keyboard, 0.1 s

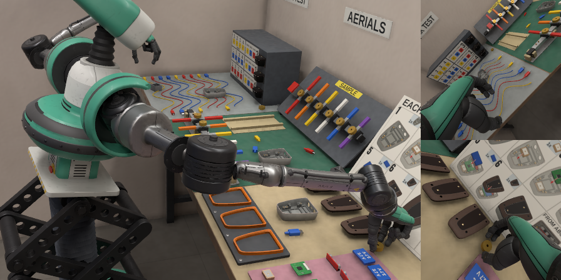R 410 651 867, 0 100 0, 79 0 61, 29, tips 15 24 124, 24 68 125, 6 69 125, -10 40 66, -21 39 59. L -237 498 1784, 0 100 0, -100 0 -5, 50, tips 15 -14 125, 24 -79 125, 7 -80 125, -10 -40 66, -21 -39 59. Base. Camera 670, 1 42 91, 100 -4 0

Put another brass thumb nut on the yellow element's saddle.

R> r3 e1 z9 index 0 -4 1 middle 0 -1 1 L> x1
